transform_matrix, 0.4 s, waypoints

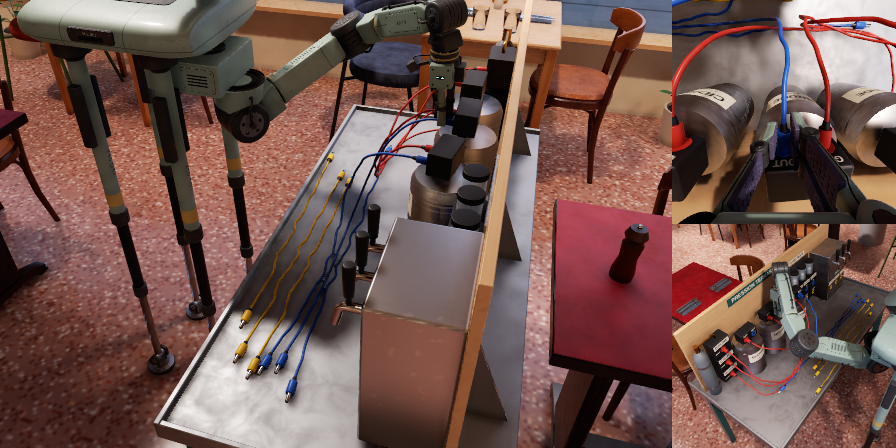R 737 38 269, 7 6 -100, 4 100 6, 15. Base. Camera 876 -1232 922, -24 75 -62, 95 30 0
matrix: -0.997 0.041 0.068 0.737 0.045 0.997 0.058 0.038 -0.066 0.060 -0.996 0.269; gripper: 0.015
base: 0.000 0.000 0.000

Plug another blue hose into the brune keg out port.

matrix: -0.995 0.023 0.092 0.726 0.028 0.998 0.056 0.038 -0.091 0.058 -0.994 0.264; gripper: 0.000
